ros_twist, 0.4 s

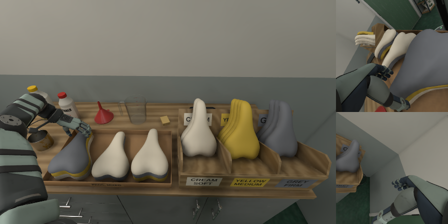R 446 -410 1341, 1 -1 -100, 91 -42 1, 81, tips 13 -10 103, 18 89 104, 3 90 105, -11 90 102. L 400 602 996, 8 3 -100, -37 93 -1, 71, tips 13 3 104, 18 -81 106, 3 -81 105, -11 -82 102. Base. Head 23 41. Camera 131 35 1548, 69 29 -66, 39 -92 0

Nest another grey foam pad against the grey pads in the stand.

right_twist: {linear: {x: 0.000, y: 0.000, z: 0.000}, angular: {x: 0.00, y: 0.00, z: 0.00}}
right_gripper: {position: 0.081}
right_thumb: {thumb_x: 0.000, thumb_y: 0.000, thumb_z: 0.000}
right_index: {index_x: 0.000, index_y: 0.000, index_z: 0.000}
right_middle: {middle_x: 0.000, middle_y: 0.000, middle_z: 0.000}
right_ring: {ring_x: 0.000, ring_y: 0.000, ring_z: 0.000}
left_twist: {linear: {x: 0.000, y: -0.001, z: -0.039}, angular: {x: -0.02, y: -0.03, z: 0.00}}
left_gripper: {position: 0.067}
left_thumb: {thumb_x: 0.000, thumb_y: -0.005, thumb_z: 0.000}
left_index: {index_x: -0.001, index_y: 0.002, index_z: 0.000}
left_middle: {middle_x: 0.000, middle_y: 0.003, middle_z: 0.000}
left_ring: {ring_x: 0.000, ring_y: 0.007, ring_z: -0.001}
cmd_vel: {linear: {x: 0.000, y: 0.000}, angular: {z: 0.000}}
head: {pan: 0.00, tilt: 0.00}
